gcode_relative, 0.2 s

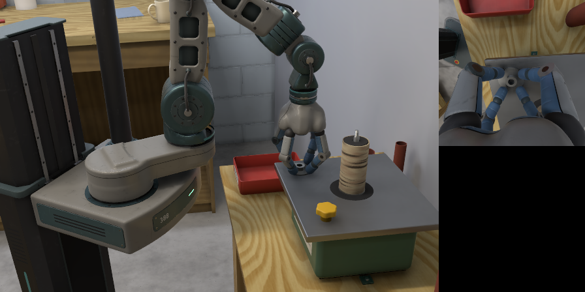R 375 263 167, 0 0 -100, 96 -27 0, 40, tips 0 -33 156, 30 0 155, 0 25 156, -27 0 156. Base. Camera 675 -702 712, -42 79 -44, 89 45 -4

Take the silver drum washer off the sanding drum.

G91 G1 X0.2 Y0.2 Z10.2 A0.0 B-0.6 C-1.9 S80.9
M100 (thumb) 0.0 -5.9 0.9
M100 (index) 8.0 0.0 1.2
M100 (middle) 0.0 11.8 1.0
M100 (ring) -12.2 0.0 1.1
